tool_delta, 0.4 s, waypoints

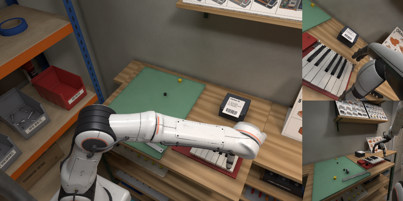R 272 825 500, 0 100 2, 54 -2 84, 136, tips 21 -12 176, 34 146 177, 9 148 178, -14 57 93, -30 55 84. Base. Camera 1801, -6 71 70, 100 9 0

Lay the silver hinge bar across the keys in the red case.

R552485488500499532462t500522501i500477501m500480500r500500499l500500500 B500500500
